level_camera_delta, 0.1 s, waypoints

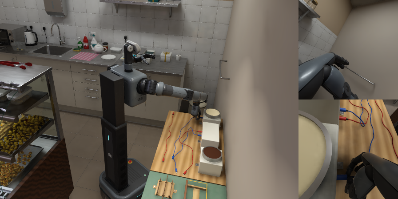R 504 1220 1828, 49 84 23, -58 51 -63, 0, tips 16 39 106, 25 55 110, 6 44 64, -14 43 57. L 42 811 2214, 86 22 -47, -52 43 -74, 96, tips 17 13 122, 29 -106 123, 6 -107 125, -18 -107 121. Base. Camera 1254, 2 49 87, 100 -3 0

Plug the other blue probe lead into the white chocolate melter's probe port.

R510500498500500501500t503504498i499490495m500500501r500500500 L503500500500500500500 B500500499
